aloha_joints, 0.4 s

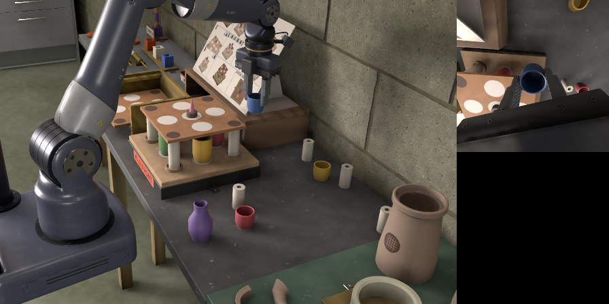R joints -7 36 67 0 77 -7, 568 63 210, 0 0 -100, 25 -97 0, 42. Torso joints 431. Base. Camera -187 -949 760, 48 72 -49, 84 -54 3
[-0.123, 0.627, 1.171, -0.001, 1.338, -0.128, 0.38, 0.431, 0.000, 0.000, 0.000]

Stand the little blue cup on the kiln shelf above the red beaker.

[-0.298, 0.529, 1.248, 0.002, 1.363, 0.047, 0.34, 0.431, 0.000, 0.000, 0.000]
